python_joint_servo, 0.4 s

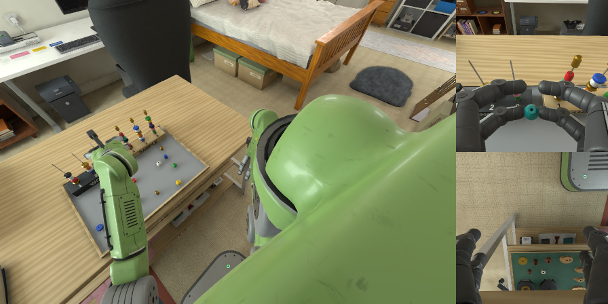R joints 51 -34 69 79 118 151 -23, 286 -450 -5, 0 0 -100, 1 100 0, 126, tips 18 -74 147, 18 74 147, -18 74 147, -18 -74 147. L joints -34 5 40 76 129 80 -85, 662 -59 150, 86 -5 -51, -6 -100 0, 12, tips 18 14 130, 18 -14 131, -18 -16 131, -18 16 132. Torso joints 628. Base. Camera 82 -56 666, 40 -44 -81, -74 -68 0
right.servo_j([0.887, -0.599, 1.206, 1.378, 2.052, 2.631, -0.397])
right.gripper.move(0.126)
right.move_thumb(0.018, -0.074, 0.147)
right.move_index(0.018, 0.074, 0.147)
right.move_middle(-0.018, 0.074, 0.147)
right.move_ring(-0.018, -0.074, 0.147)
left.servo_j([-0.589, 0.084, 0.695, 1.334, 2.249, 1.400, -1.479])
left.gripper.move(0.012)
left.move_thumb(0.018, 0.014, 0.130)
left.move_index(0.018, -0.014, 0.131)
left.move_middle(-0.018, -0.016, 0.131)
left.move_ring(-0.018, 0.016, 0.132)
torso.move(0.628)
base.move(0.000, 0.000, 0.000)

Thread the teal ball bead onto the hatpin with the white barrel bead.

right.servo_j([0.887, -0.598, 1.205, 1.379, 2.052, 2.630, -0.396])
left.servo_j([-0.403, 0.022, 0.777, 1.412, 2.373, 1.445, -1.667])
left.move_middle(-0.018, -0.011, 0.130)
left.move_ring(-0.018, 0.011, 0.128)
